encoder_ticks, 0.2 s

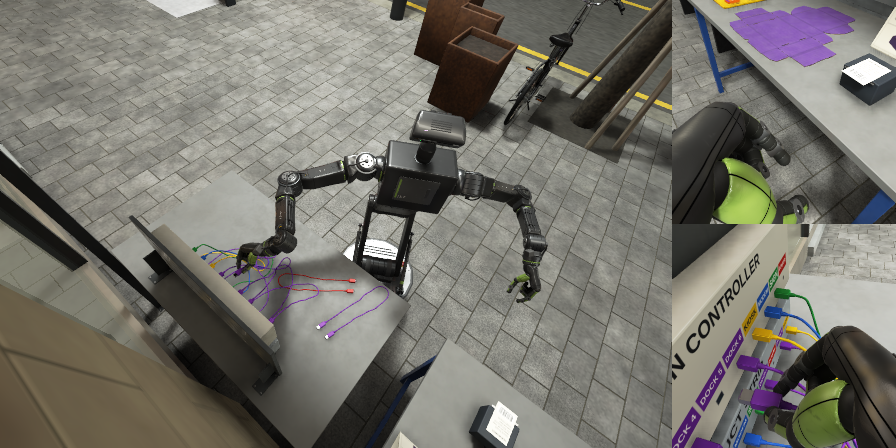R joints 70 68 -63 85 31 -99 142, 517 -610 245, 54 -31 -78, -53 -85 -2, 2, tips 16 35 124, 16 60 126, 7 45 63, -10 43 56, -22 41 51. L joints -43 59 48 122 60 -53 64, 398 458 180, 40 -44 -81, -74 -67 0, 18, tips 15 -24 124, 15 -70 125, 7 -43 74, -10 -41 66, -21 -39 59. Torso joints 456. Base. Camera 985 -266 1310, -57 -3 -82, -15 99 8
2841,2823,1333,3013,2398,917,3662,2,16,35,124,16,60,126,7,45,63,-10,43,56,-22,41,51,1556,2715,2598,3431,2736,1447,2778,18,15,-24,124,15,-70,125,7,-43,74,-10,-41,66,-21,-39,59,456,0,0,2048

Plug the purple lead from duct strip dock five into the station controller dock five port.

2815,2785,1326,2927,2374,989,3662,1,19,62,112,20,33,113,7,45,63,-11,43,56,-22,42,51,1556,2715,2599,3431,2736,1448,2778,18,15,-24,124,15,-70,125,7,-43,74,-10,-41,66,-22,-39,59,456,0,0,2048
